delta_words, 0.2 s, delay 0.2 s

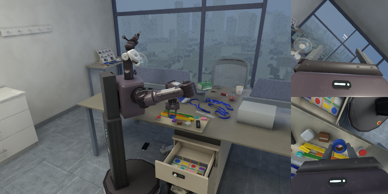R 182 786 1487, 0 99 14, -100 1 -1, 45. L -100 180 1939, 21 -30 93, 66 -65 -36, 110. Base. Camera 1179, -2 38 93, 100 5 0

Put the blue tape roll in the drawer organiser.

R right 26 down 13 near 90 ccw 2 close 4 L right 0 tipaway 0 B500500500
